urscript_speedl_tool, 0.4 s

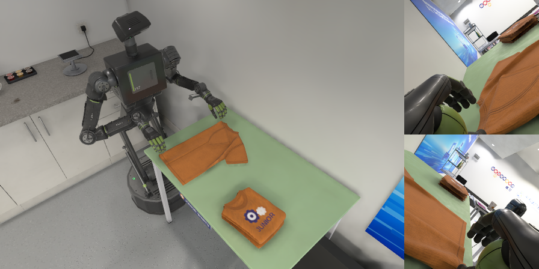R -279 1121 1104, 33 85 -40, 53 -52 -67, 44, tips 15 17 125, 21 76 125, 4 76 125, -12 77 122, -28 78 110. L 52 1122 1366, 33 85 -40, -53 52 67, 43, tips 15 -18 124, 21 -76 125, 4 -76 125, -12 -76 121, -28 -79 109. Base. Camera 1986, -3 68 73, 100 4 0

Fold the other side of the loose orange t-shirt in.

speedl(in_tool([-0.002, 0.082, -0.056, 0.17, -0.01, 0.02]), a=5) # right
rq_move(138) # right
set_thumb([0.000, 0.000, 0.000]) # right
set_index([0.000, 0.000, 0.000]) # right
set_middle([0.000, 0.000, 0.000]) # right
set_ring([0.000, 0.000, 0.000]) # right
set_little([0.000, 0.000, 0.000]) # right
speedl(in_tool([0.009, -0.088, -0.054, -0.18, 0.00, 0.00]), a=5) # left
rq_move(140) # left
set_thumb([0.000, 0.000, 0.000]) # left
set_index([0.000, 0.000, 0.000]) # left
set_middle([0.000, 0.000, 0.000]) # left
set_ring([0.000, 0.000, 0.000]) # left
set_little([0.000, 0.000, 0.000]) # left
set_base([0.000, 0.000, 0.000])
